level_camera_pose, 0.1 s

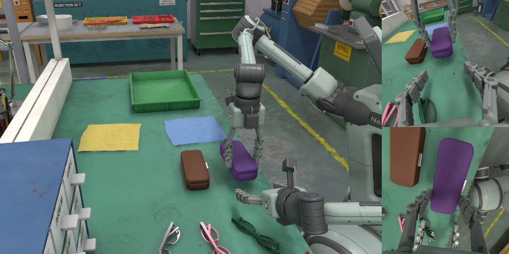R 139 517 832, -1 100 0, 98 1 21, 65. L 167 545 727, -23 44 87, 97 0 25, 90. Camera 599, 0 45 89, 100 0 0
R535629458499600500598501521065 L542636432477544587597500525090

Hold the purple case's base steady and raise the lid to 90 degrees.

R535637458500600500598500520050 L540640436477544587597500525090
